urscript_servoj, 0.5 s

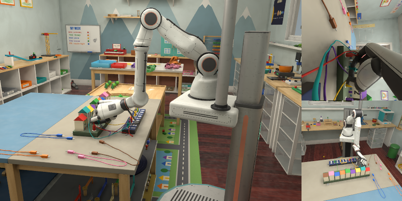R joints -26 48 130 163 76 104, 599 222 807, 73 -23 -64, 44 88 18, 0, tips 24 52 154, 26 80 157, 9 64 89, -15 61 79, -31 59 72. Torso joints 576. Base. Camera -274 1303 1338, 43 -86 -28, -89 -45 2
servoj([-0.4548, 0.8330, 2.2713, 2.8413, 1.3187, 1.8231])
rq_move(255)
set_thumb([0.024, 0.052, 0.154])
set_index([0.026, 0.080, 0.157])
set_middle([0.009, 0.064, 0.089])
set_ring([-0.015, 0.061, 0.079])
set_little([-0.031, 0.059, 0.072])
set_torso([0.576])
set_base([0.000, 0.000, 0.0000])

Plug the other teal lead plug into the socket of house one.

servoj([-0.4366, 0.8134, 2.2743, 2.8189, 1.2685, 1.8499])
set_thumb([0.026, 0.062, 0.150])
set_index([0.028, 0.068, 0.151])
set_ring([-0.014, 0.061, 0.079])
set_little([-0.030, 0.059, 0.072])
set_base([0.000, 0.000, -0.0001])
